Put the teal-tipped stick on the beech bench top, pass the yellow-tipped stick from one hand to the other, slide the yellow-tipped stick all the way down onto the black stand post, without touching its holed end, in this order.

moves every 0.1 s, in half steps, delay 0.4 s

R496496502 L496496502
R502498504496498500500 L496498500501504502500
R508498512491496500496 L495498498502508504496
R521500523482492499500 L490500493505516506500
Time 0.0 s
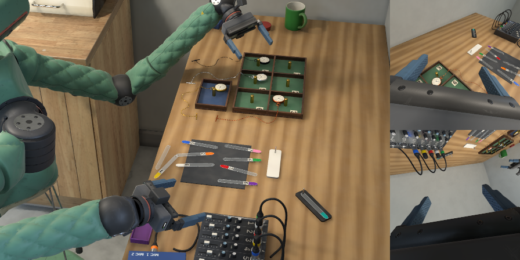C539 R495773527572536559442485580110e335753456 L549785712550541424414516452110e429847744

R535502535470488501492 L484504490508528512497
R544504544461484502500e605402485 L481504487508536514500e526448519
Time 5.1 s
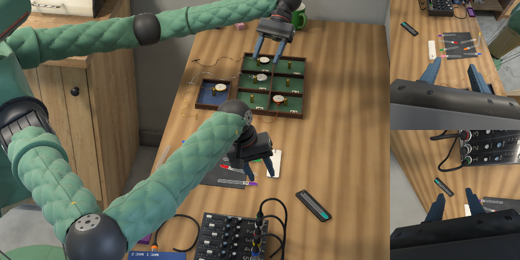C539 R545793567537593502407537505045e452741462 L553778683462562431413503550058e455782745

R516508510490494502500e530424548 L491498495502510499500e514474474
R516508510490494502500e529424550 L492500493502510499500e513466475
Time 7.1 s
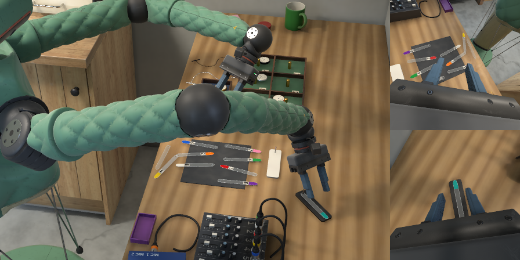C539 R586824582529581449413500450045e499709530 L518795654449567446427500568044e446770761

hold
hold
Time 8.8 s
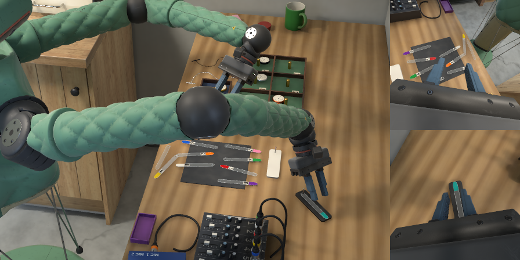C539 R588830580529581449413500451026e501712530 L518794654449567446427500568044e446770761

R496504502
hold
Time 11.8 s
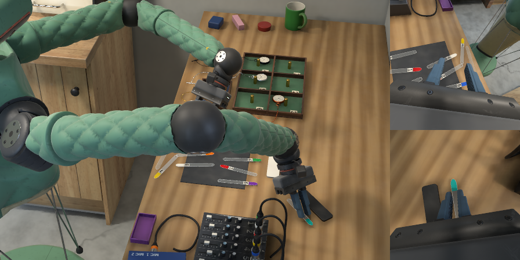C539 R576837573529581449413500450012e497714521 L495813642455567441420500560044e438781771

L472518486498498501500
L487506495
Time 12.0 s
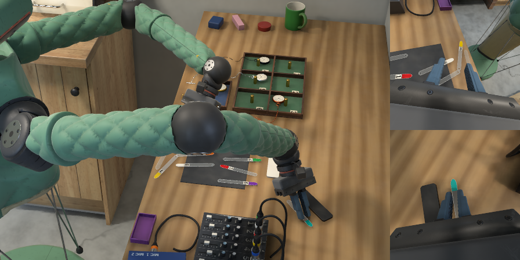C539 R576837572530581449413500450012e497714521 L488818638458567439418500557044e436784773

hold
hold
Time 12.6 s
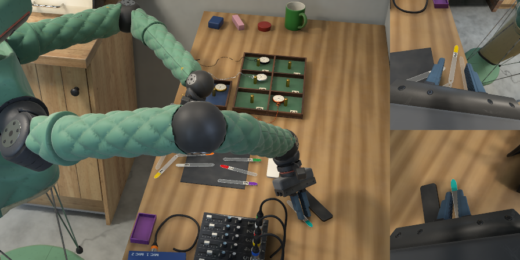C539 R576837572530581449413500450012e498714522 L480825633459567438416500555044e435786774

hold
hold
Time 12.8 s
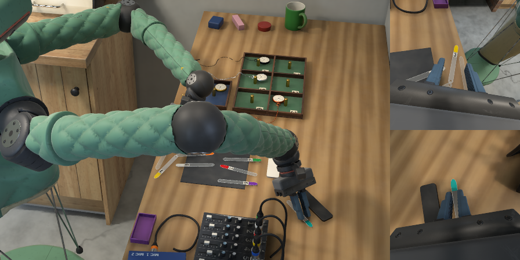C539 R576837572530581449413500450012e497714521 L480825633459567438416500555044e435786774

R498496501500500500514 L490502493501500497491
R498494501 L484510485501500497478
R496482500 L480526476500500500500
R495466502500500500503 L480538474498500501493
R492440510 L485544481500500500500
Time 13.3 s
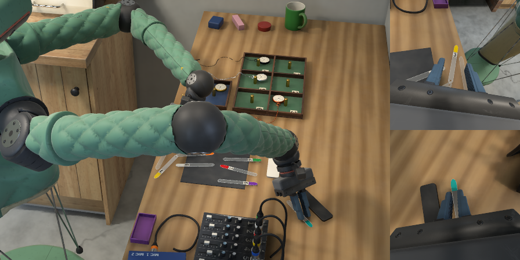C539 R576838572530581449413500450012e498714522 L480825633459567438416500555044e435786774

R488418521500500500504 L493538494
R482410528 L496524502
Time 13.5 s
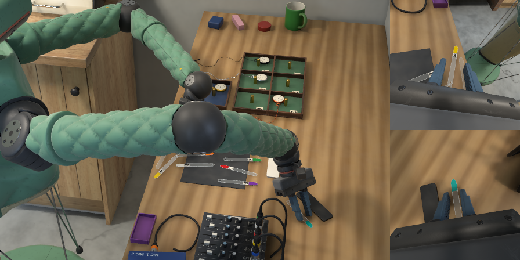C539 R576837572529581449413500450026e497713521 L478826631460567438416500555021e436787773

R479416531 L496514502
R484436527 L498506501
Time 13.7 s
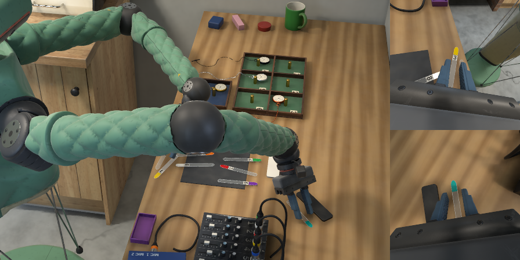C539 R576833573529581449414500450029e495711520 L476831628459567438416500555020e436791772

R489458518 L498504501
R494482507
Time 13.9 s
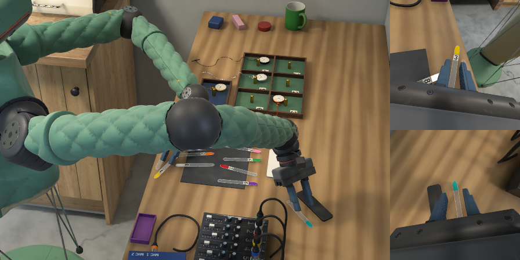C539 R574822576530581449414500450033e492707520 L476836628459567438416500555020e436793772

R496492502
hold
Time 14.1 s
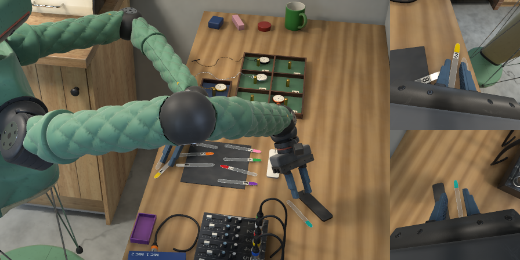C539 R572815579530581449414500450033e490703520 L476837628459567438416500555020e436793771

hold
L497500499500500500480
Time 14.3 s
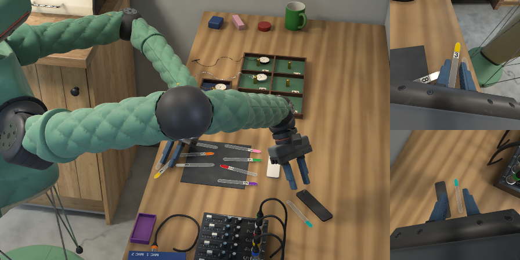C539 R572813580530581449414500450033e490703520 L476837628459567438416500555020e436793771

hold
hold
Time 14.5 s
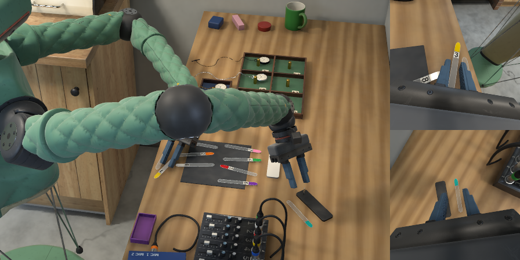C539 R572813580529581449414500450033e490703520 L476837628459567438416500555020e436793771

hold
hold
hold
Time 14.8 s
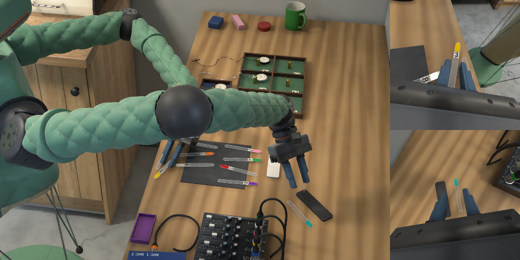C539 R572813580529581449414500450033e490702520 L476837628459567438416500555019e436794771

R500492500499496503500 L496490502e505492496
R502486499498488505500 L496478502e504488498
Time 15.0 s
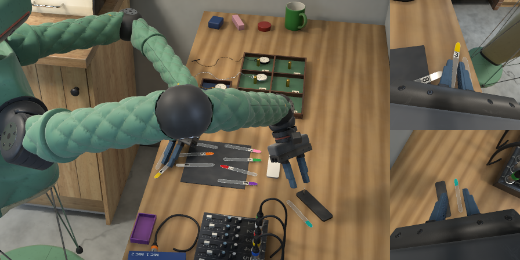C539 R572813580529581449414500450033e490703520 L476837628459567438416500555012e436794771

R508480499497476508500 L497458499
R513474499497464512500 L499444498
R515470500496456515500 L512424497498498496500
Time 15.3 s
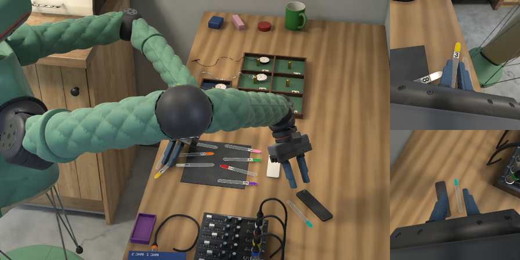C539 R572813580529581449414499449033e490702520 L476837628459567438416500555012e436793771

R515468500497452517500 L531414495499494494500
R515468500496450515500 L563432489500490491500e521460479
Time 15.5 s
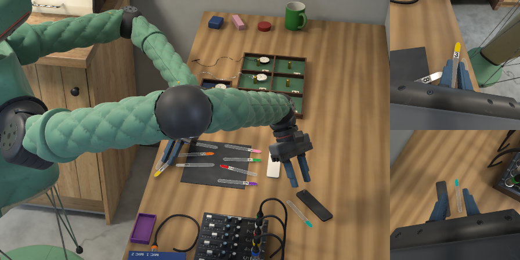C539 R573811580531581451419496442033e489702519 L476833628459567438416500555012e436790772

R515470500497450512500 L591458483501486487500e530470464
R514472502500448509500 L607474480499484483500e529482463
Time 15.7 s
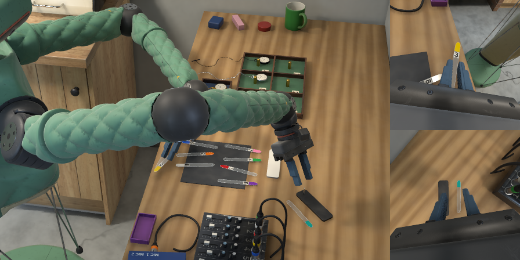C539 R575808580534583455429491430033e487702516 L477826628460567438416501554012e437787772

R513470505500446509500 L614476481498482481500e531484457
R509470505501446506500 L614478479499482483500
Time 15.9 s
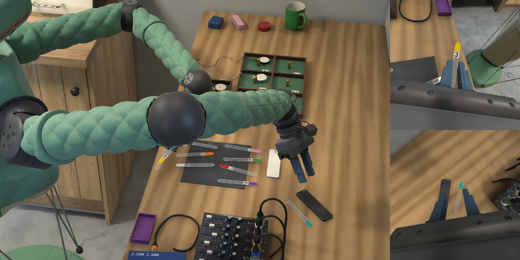C539 R577805580536584460444486419033e485703512 L484818627464569436414503552012e439781770

R507470506500448504500 L614478481501482482500
R507472506500448500500 L614478479500482480500
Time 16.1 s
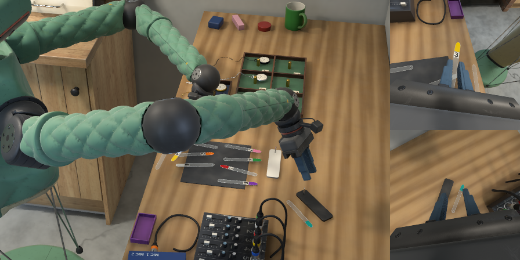C539 R579803580540585467461484409033e483704507 L495815625472570435412508547012e442779766

R506472508500448500500 L613478482500482480500
R503476507499446498500 L613478482500482480500
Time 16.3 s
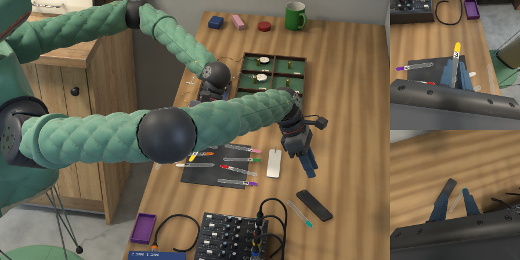C539 R580800581543587475480483404033e480706502 L507813623480571433410513541012e445776762

R503474507500446496503 L612478480500482480500e534486439
R500476509499446494500 L616476480500482480500e534486434
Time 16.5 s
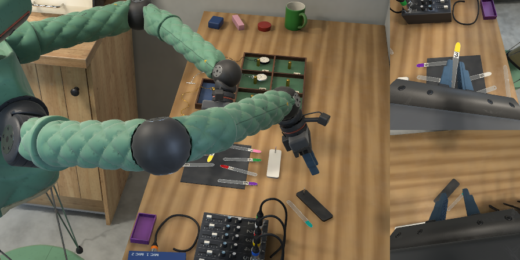C539 R581797581547587487504483402033e478709497 L523811620491573432408521534012e448774758

R498476510499448494500e499522487 L613476482499482483500e532490431
R496478511497448493500e495542474 L611476483499482483500
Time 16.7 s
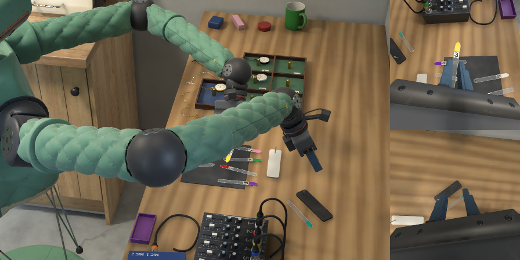C539 R582795582549587493518482403033e475712492 L532809619497573432408525530012e451773753

R496476511495448489500 L615476483500482480500
R493482508495450489500 L613478482500482480500
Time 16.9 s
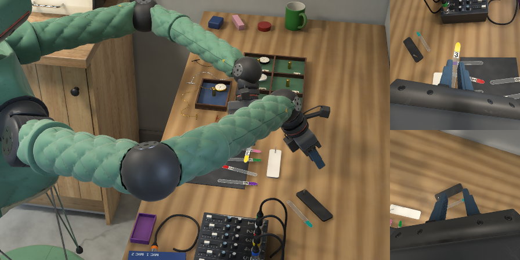C539 R582793583551586503537482409036e473717487 L544807616506573432408531525012e454770746

R492478510494450487500 L606476483500482480500
R490482511493450485500 L591478487499484483500
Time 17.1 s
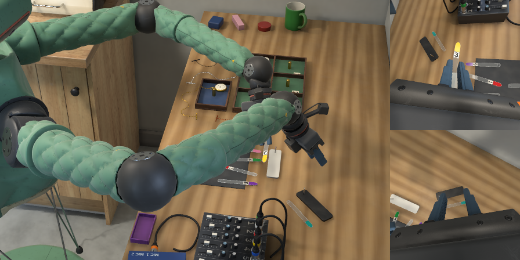C539 R582791584552585512553480418036e471720483 L557805614514572432409536519012e457768740

R488482512491450484500 L575480490501486487500
R487482510488452483500 L552486494500490491500
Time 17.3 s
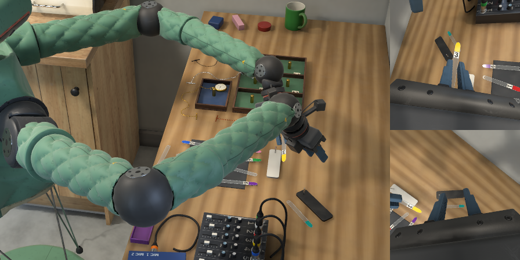C539 R582789585552582523570475433036e469726479 L572802612525571434411543512012e460767733

R487486510488452483500 L531490495499494494500
R489494518485452482500 L513494501
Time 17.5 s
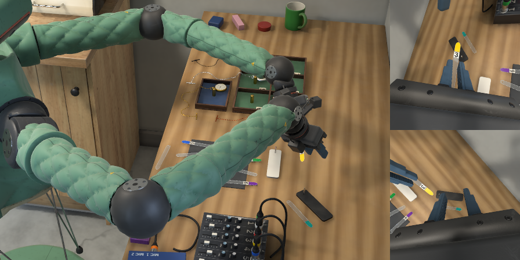C539 R582788586552581528577471444036e468731476 L579801611531569435412547509012e462767726

R497506528484456483497
R509526544487466486500
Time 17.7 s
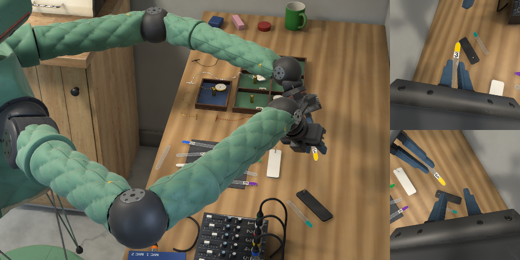C539 R581786587551579534584464460036e467734474 L586799610535569436413549506012e464766721

R521540552491478491496 L496498502
R520538544496490495500
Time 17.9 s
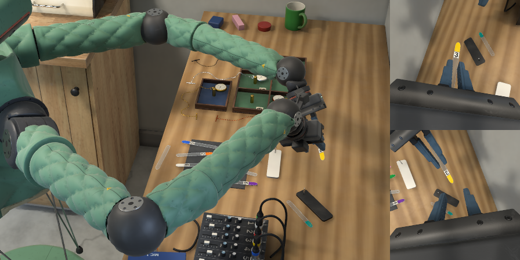C539 R580786588549578539587457477036e467737473 L588799610537568437414551504012e464766720

R512524527499496498500
R503508512
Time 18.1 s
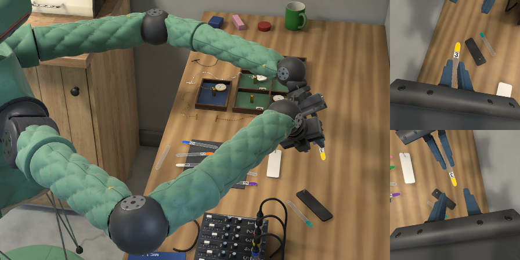C539 R581788592548577542587451491033e469734476 L588799610537568437414551504012e464766720

R499498503 L495494498
hold
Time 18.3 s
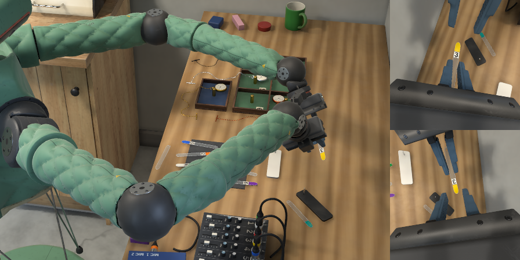C539 R584794598547577542586449496032e473730481 L588800610537568436414551504012e464766720

hold
hold
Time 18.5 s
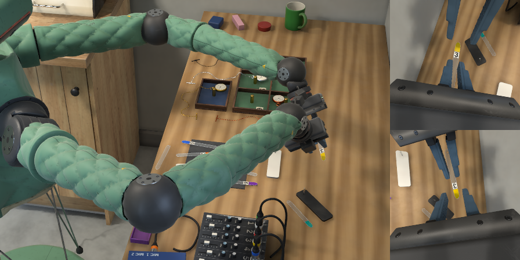C539 R585795599547577543586449496032e474729482 L588799610537568436414551504012e464766720

hold
R499502507 L496496502
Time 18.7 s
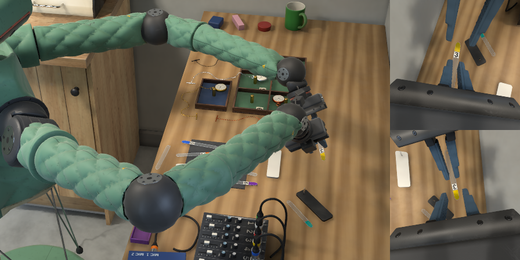C539 R585795599547577543586449496032e475729482 L588799610537568437414551504012e464766720

R503508512500502500495
R509516520502502499500
